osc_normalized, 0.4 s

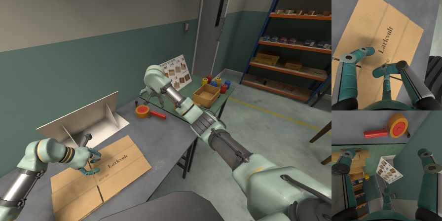R 737 -166 282, 63 -13 -76, 76 30 58, 142, tips 0 -82 146, 71 41 146, -70 41 147. L 514 174 103, 16 -50 -85, -25 -85 46, 52, tips 0 -24 113, 35 -19 147, -34 -19 147. Base. Head -18 40. Camera 108 -26 701, 73 -24 -65, -31 -95 0

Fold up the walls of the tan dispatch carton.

[-0.109, 0.203, 0.145, -0.380, -0.030, 0.540, -1.00, 0.000, 0.000, 0.000, 0.000, 0.000, 0.000, 0.000, 0.000, 0.000, -0.046, 0.270, -0.038, 0.049, 0.072, 0.094, 0.27, 0.000, 0.002, 0.015, 0.000, 0.000, 0.000, 0.000, 0.000, 0.000, 0.000, 0.000, 0.000, 0.000, 0.000]
